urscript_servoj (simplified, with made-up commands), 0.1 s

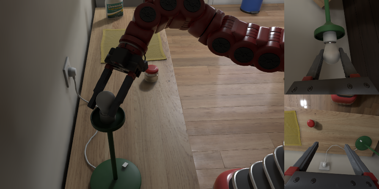R joints 51 36 -32 5 17 -38 20, 654 -169 370, 0 0 -100, 0 100 0, 80. L joints -15 22 -6 12 -65 -32 65, 777 179 351, 45 74 -50, -85 53 2, 43. Torso joints 799. Camera 710 606 785, -4 -73 -68, -100 5 0
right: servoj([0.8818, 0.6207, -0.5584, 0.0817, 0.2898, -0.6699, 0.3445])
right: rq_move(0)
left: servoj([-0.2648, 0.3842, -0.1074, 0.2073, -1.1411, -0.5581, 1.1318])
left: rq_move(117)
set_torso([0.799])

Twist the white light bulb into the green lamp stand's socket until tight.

right: servoj([0.8798, 0.6209, -0.5571, 0.0811, 0.2899, -0.6695, 0.3438])
left: servoj([-0.2073, 0.3137, -0.1450, 0.3070, -1.0976, -0.5161, 0.8199])
left: rq_move(149)
